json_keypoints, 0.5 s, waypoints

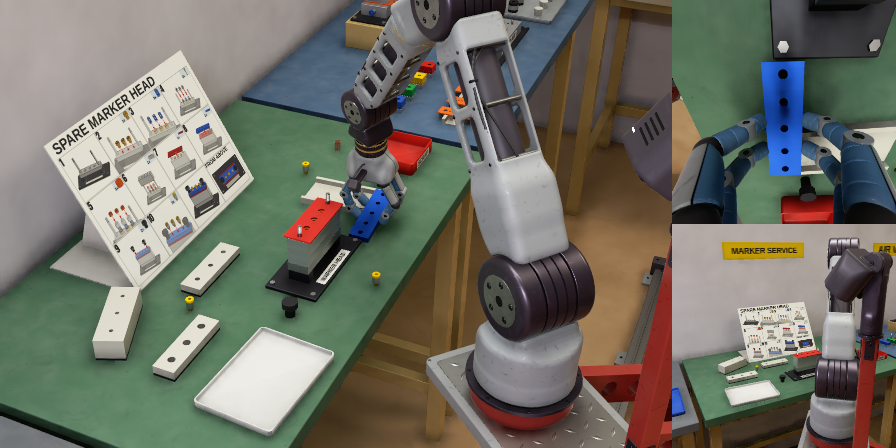R 290 -528 27, -12 -12 -99, 67 -75 1, 36, tips 19 -25 146, 18 26 146, -18 26 146, -18 -25 146. Base. Camera 1003 909 1078, -33 -76 -56, -91 41 0
{"arm": {"points": [304.4, -513.6, 145.6, 271.9, -507.1, 27.0, 308.9, -548.5, 27.6], "thumb": [18.5, -25.1, 146.2], "index": [18.4, 26.4, 146.3], "middle": [-18.4, 26.4, 146.3], "ring": [-18.4, -25.2, 146.3]}, "base": [0.0, 0.0, 0.000]}

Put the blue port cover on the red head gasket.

{"arm": {"points": [304.4, -513.3, 191.5, 277.1, -512.7, 72.9, 303.6, -542.4, 73.4], "thumb": [18.5, -11.6, 141.6], "index": [18.4, 6.4, 139.8], "middle": [-18.4, 6.4, 139.8], "ring": [-18.4, -5.8, 139.6]}, "base": [-0.1, 0.1, 0.000]}
